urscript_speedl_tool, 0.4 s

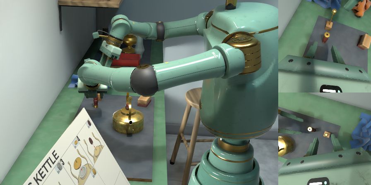R -141 531 1468, -36 92 -18, -46 0 89, 42. L -161 592 1338, -3 73 69, 100 -1 5, 46. Base. Camera 681, 1 39 92, 100 -4 0

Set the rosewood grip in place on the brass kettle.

speedl(in_tool([-0.004, 0.008, 0.030, 0.00, 0.00, 0.00]), a=5) # right
rq_move(192) # right
speedl(in_tool([0.009, 0.001, 0.038, 0.01, 0.00, 0.01]), a=5) # left
rq_move(178) # left
set_base([0.000, 0.000, 0.000])
